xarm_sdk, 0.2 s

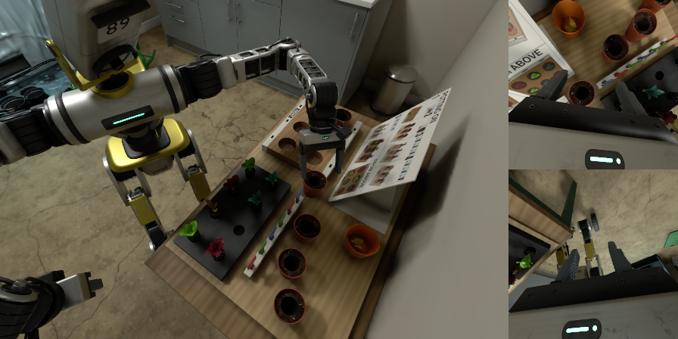R 403 -220 174, -34 2 -94, -6 -100 0, 54. L 396 409 178, 46 -15 -88, -32 -95 0, 90. Base. Camera 669 50 748, -52 28 -81, 48 88 0
right.set_servo_cartesian([403.2, -220.0, 173.9, -179.9, 19.9, -3.7])
right.set_gripper_position(414)
left.set_servo_cartesian([395.8, 408.8, 178.0, -179.8, -29.0, -18.8])
left.set_gripper_position(693)
base.move(0.0, 0.0, 0.0)

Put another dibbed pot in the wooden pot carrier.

right.set_servo_cartesian([403.3, -220.1, 173.9, -179.9, 19.9, -3.7])
left.set_servo_cartesian([428.9, 367.9, 164.5, -179.7, -27.2, -18.9])
